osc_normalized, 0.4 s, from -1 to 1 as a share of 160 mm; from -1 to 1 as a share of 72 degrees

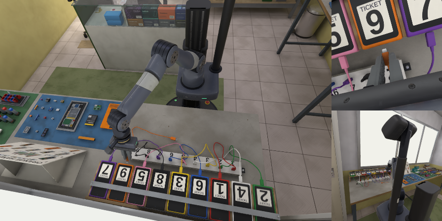R 666 -268 112, 34 -1 -94, -3 -100 0, 12. Base. Camera 890 9 908, -52 -14 -84, -14 99 -8

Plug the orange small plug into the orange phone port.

[0.038, 0.001, -0.001, 0.000, 0.000, 0.000, 1.00, 0.000, 0.000, 0.000]
